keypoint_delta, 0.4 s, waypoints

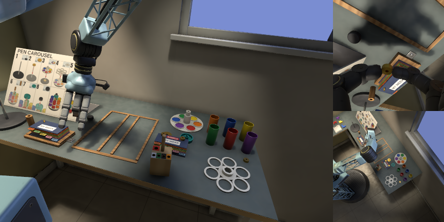R -336 378 620, -22 97 -8, 24 -3 -97, 16, tips 0 -24 157, 30 111 168, 0 16 160, -30 116 164. Camera 1268, 4 48 88, 100 -9 0

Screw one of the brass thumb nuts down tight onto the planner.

R449504465505500468508501501t500502499i500500500m500498499r500501500
